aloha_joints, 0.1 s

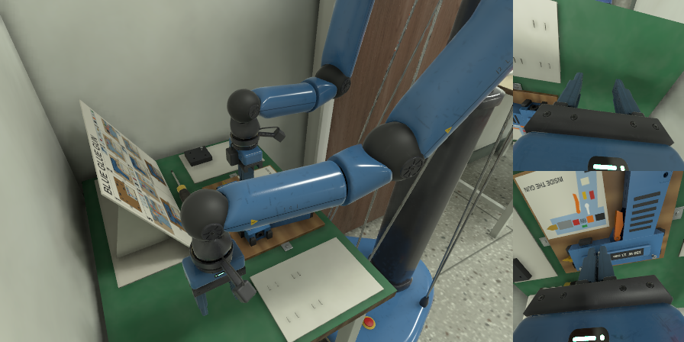R joints -19 5 97 0 -103 15, 446 -87 868, 0 -1 -100, -8 100 -1, 8. L joints -2 29 62 0 -91 -82, 608 203 862, 0 0 -100, 99 11 0, 56. Torso joints 752. Base. Camera 661 542 1432, -28 -73 -62, -93 37 -1
[-0.027, 0.513, 1.074, -0.002, -1.588, -1.430, 0.60, -0.340, 0.091, 1.700, -0.006, -1.791, 0.255, 0.08, 0.752, 0.000, 0.000, 0.000]

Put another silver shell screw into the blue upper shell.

[-0.027, 0.512, 1.074, -0.002, -1.588, -1.430, 0.60, -0.356, 0.093, 1.669, -0.006, -1.761, 0.244, 0.00, 0.752, 0.000, 0.000, 0.000]
